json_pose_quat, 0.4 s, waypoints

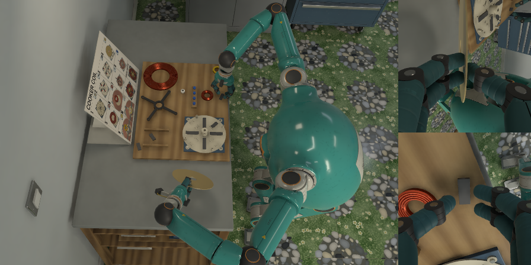R 365 -303 49, -1 1 -100, -97 25 1, 20, tips 0 -19 146, 12 18 147, -12 18 147. L 447 237 177, -21 -74 -64, -17 -62 77, 0, tips 0 7 145, 12 -7 146, -12 -6 146. Base. Camera 383 821 1552, 3 -51 -86, -99 -14 4
{"right": {"position": [0.365, -0.303, 0.049], "rotation": [0.001, 0.612, -0.791, -0.004], "gripper": 0.020, "thumb": [0.000, -0.019, 0.146], "index": [0.012, 0.018, 0.147], "middle": [-0.012, 0.018, 0.147]}, "left": {"position": [0.447, 0.237, 0.177], "rotation": [0.420, 0.898, -0.121, -0.058], "gripper": 0.000, "thumb": [0.000, 0.007, 0.145], "index": [0.012, -0.007, 0.146], "middle": [-0.012, -0.006, 0.146]}, "base": [0.000, 0.000, 0.000]}

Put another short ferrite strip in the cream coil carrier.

{"right": {"position": [0.364, -0.304, 0.031], "rotation": [0.001, 0.608, -0.794, -0.011]}, "left": {"rotation": [0.420, 0.898, -0.120, -0.058], "thumb": [0.000, -0.006, 0.137], "index": [0.012, 0.000, 0.144], "middle": [-0.012, 0.001, 0.143]}}
